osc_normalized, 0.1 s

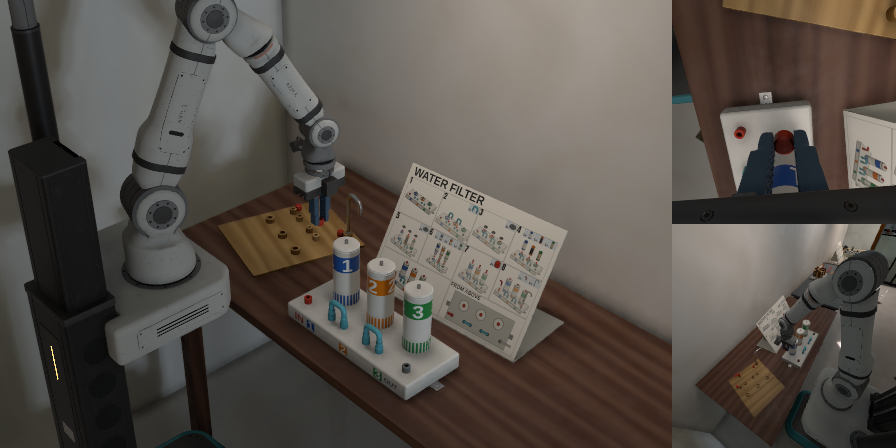R 415 -98 207, 0 1 -100, 100 -2 0, 16. Base. Camera -796 -1515 1375, 56 63 -54, 75 -67 0

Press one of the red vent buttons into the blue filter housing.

[-0.013, -0.129, 0.047, 0.000, 0.003, 0.007, 0.99, 0.000, 0.000, 0.000]
